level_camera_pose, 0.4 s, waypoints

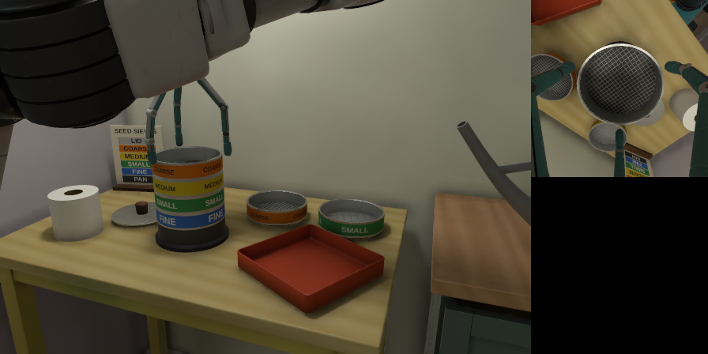R -160 197 820, 0 100 0, -99 0 14, 152, tips 0 -82 200, 72 42 200, -70 41 199. Base. Camera 385, 0 30 95, 100 1 0
R460549455500600500401500514152t500500500i500500500m500500500 B500500500

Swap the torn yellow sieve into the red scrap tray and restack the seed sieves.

R460555455500600500401500514136t500509500i495497500m509495500
